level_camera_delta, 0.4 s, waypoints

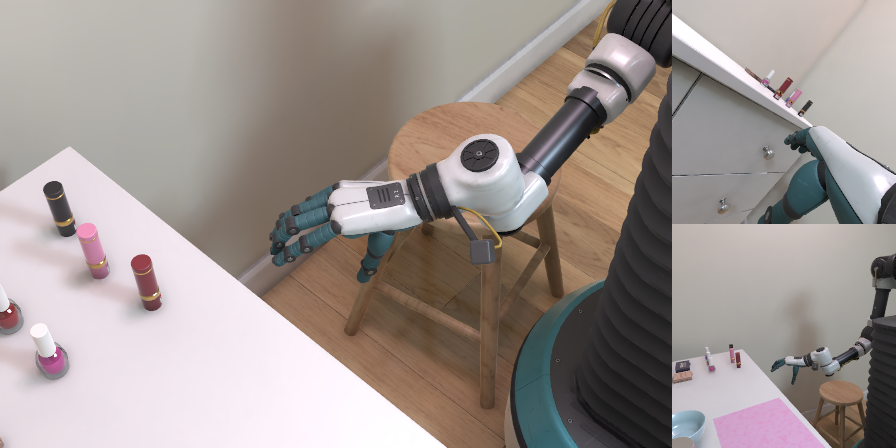R -34 938 714, -53 84 -8, -83 -54 -13, 96, tips 15 -12 123, 21 106 124, 4 106 126, -13 107 121, -28 103 103. Camera 1669, -2 77 64, 100 2 0

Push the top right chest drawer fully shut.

done
